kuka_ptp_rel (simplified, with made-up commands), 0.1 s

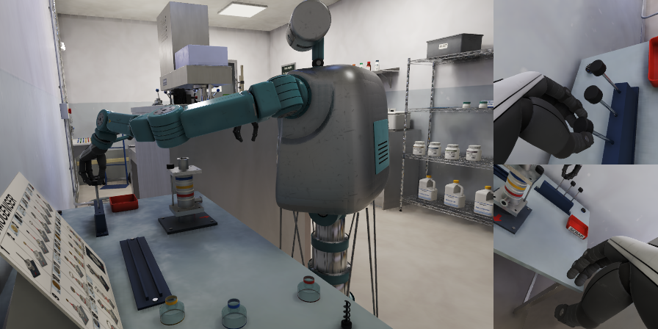R joints 96 55 -83 127 77 -63 31, 421 -128 258, 0 0 -100, 70 71 0, 38, tips 14 20 124, 24 73 125, 7 73 125. L joints 74 45 -61 58 54 -61 28, 654 434 163, 0 0 -100, -96 -27 0, 17, tips 16 -30 124, 24 -63 125, 6 -62 125. Torso joints 366. Base. Camera -372 1018 393, 56 -81 -18, -82 -57 -3

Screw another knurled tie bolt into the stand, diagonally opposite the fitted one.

L: PTP_REL {A1 1.38, A2 0.19, A3 0.41, A4 0.63, A5 0.20, A6 -1.90, A7 -0.25}
L: GRIP(2.3)
L: SET_thumb({thumb_x -0.5, thumb_y -0.9, thumb_z 0.3})
